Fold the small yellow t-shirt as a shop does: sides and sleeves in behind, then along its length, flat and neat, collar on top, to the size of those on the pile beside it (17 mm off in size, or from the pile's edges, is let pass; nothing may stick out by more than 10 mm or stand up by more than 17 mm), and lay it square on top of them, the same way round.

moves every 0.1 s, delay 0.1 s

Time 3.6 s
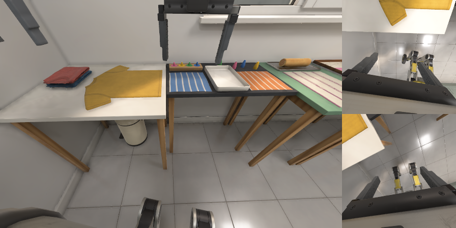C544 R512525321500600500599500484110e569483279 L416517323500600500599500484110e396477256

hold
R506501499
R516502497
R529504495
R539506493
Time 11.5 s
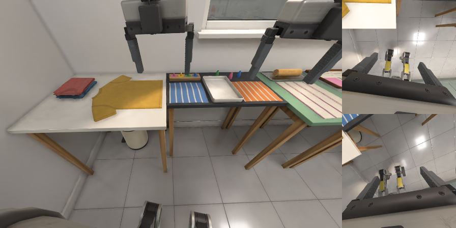C544 R562533312500600500599500484110e609493259 L495533321504600499598496482110e425486298

L500502499500498504500e506493496
L500501499500499502500
hold
hold
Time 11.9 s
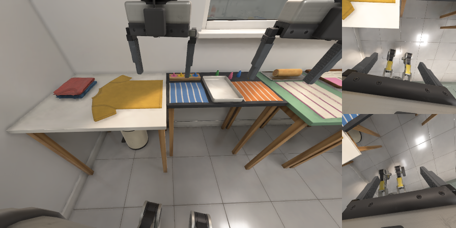C544 R562533312500600500599500484110e609493259 L495533320500600500599500484110e427484297

hold
hold
B500500503
B500500509
B500500517
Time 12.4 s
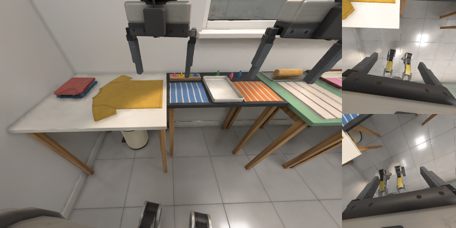C544 R562533312500600500599500484110e609493259 L495533320500600500599500483110e427484297

B500500524
B500500530
B500500537
R499500501 B500500544
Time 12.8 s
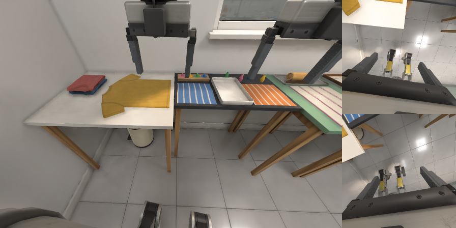C544 R562533312500600500599500484110e609493259 L495533320500600500599500483110e427484297

L499500500 B500500550
B500500555
B500500561
B500500566
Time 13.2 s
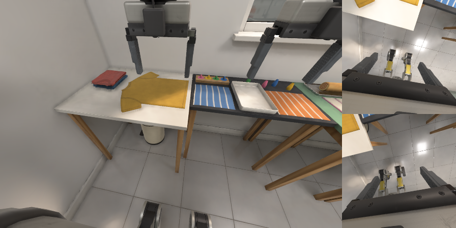C544 R562533313500600500599500484110e609493260 L495533320500600500599500483110e426484297

L499500500500499500500 B500500570
B500500573
B500500577
B500500580
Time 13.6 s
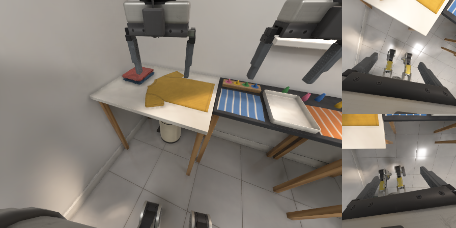C544 R562533313500600500599500484110e609493260 L494533320500600500599500484110e426484297

R499500500 B500500582
B500500584
B500500585
B500500585
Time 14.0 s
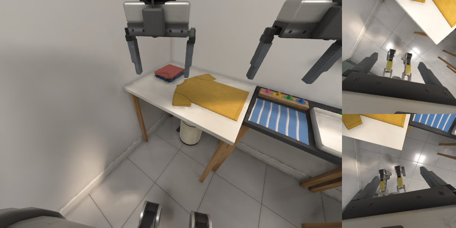C544 R562533313500600500599500484110e609493260 L494533320500600500599500484110e426484297

B500500585
B500500584
B500500583
B500500581
